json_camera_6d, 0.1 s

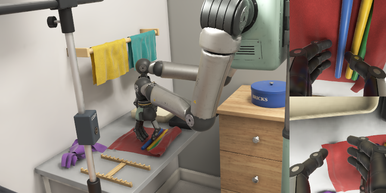R 4 79 1574, 4 94 33, 83 15 -54, 36, tips 0 -28 145, 23 26 147, 0 26 147, -23 26 147. L 16 178 1414, 9 95 31, 89 6 -45, 24, tips 0 22 145, 23 -20 147, 0 -20 146, -23 -20 147. Base. Camera 1393, -9 -95 -31
{"right": {"position": [0.004, 0.079, 1.574], "rotation": [0.554, -0.294, 0.779, 0.831, 0.148, -0.535], "gripper": 0.036, "thumb": [0.000, -0.028, 0.145], "index": [0.023, 0.026, 0.147], "middle": [0.000, 0.026, 0.147], "ring": [-0.023, 0.026, 0.147]}, "left": {"position": [0.016, 0.178, 1.414], "rotation": [0.446, -0.316, 0.838, 0.890, 0.057, -0.452], "gripper": 0.024, "thumb": [0.000, 0.022, 0.145], "index": [0.023, -0.020, 0.147], "middle": [0.000, -0.020, 0.146], "ring": [-0.023, -0.020, 0.147]}, "base": [0.000, 0.000, 0.000]}

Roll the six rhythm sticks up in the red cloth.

{"right": {"position": [0.004, 0.079, 1.574], "rotation": [0.554, -0.294, 0.779, 0.831, 0.148, -0.536], "gripper": 0.036, "thumb": [0.000, -0.028, 0.145], "index": [0.023, 0.026, 0.147], "middle": [0.000, 0.026, 0.147], "ring": [-0.023, 0.026, 0.147]}, "left": {"position": [0.015, 0.182, 1.416], "rotation": [0.446, -0.316, 0.837, 0.890, 0.058, -0.452], "gripper": 0.024, "thumb": [0.000, 0.022, 0.145], "index": [0.023, -0.019, 0.147], "middle": [0.000, -0.019, 0.146], "ring": [-0.023, -0.020, 0.147]}, "base": [0.000, 0.000, 0.000]}
